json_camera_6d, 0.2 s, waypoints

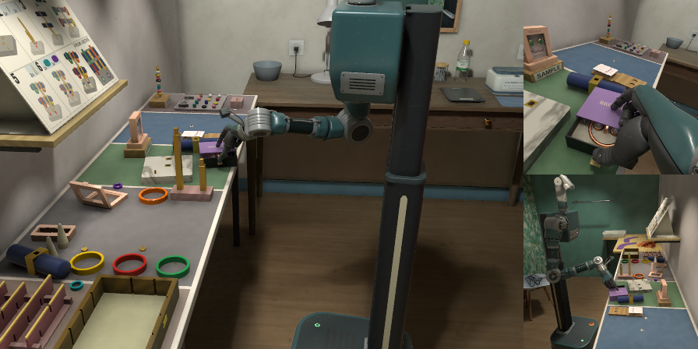R -137 -77 1725, -52 73 44, -14 -58 80, 48, tips 15 4 124, 15 90 125, 6 44 75, -10 40 66, -21 39 59. Base. Camera 707, 0 -91 -42
{"arm": {"position": [-0.137, -0.077, 1.725], "rotation": [-0.840, -0.360, -0.405, -0.138, -0.580, 0.802], "gripper": 0.048, "thumb": [0.015, 0.004, 0.124], "index": [0.015, 0.090, 0.125], "middle": [0.006, 0.044, 0.075], "ring": [-0.010, 0.040, 0.066], "little": [-0.021, 0.039, 0.059]}, "base": [0.000, 0.000, 0.000]}

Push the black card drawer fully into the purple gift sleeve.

{"arm": {"position": [-0.137, -0.079, 1.731], "rotation": [-0.841, -0.361, -0.404, -0.137, -0.579, 0.803], "gripper": 0.046, "thumb": [0.014, 0.006, 0.124], "index": [0.015, 0.091, 0.126], "middle": [0.005, 0.044, 0.074], "ring": [-0.010, 0.040, 0.066], "little": [-0.021, 0.039, 0.059]}, "base": [0.000, 0.000, 0.000]}
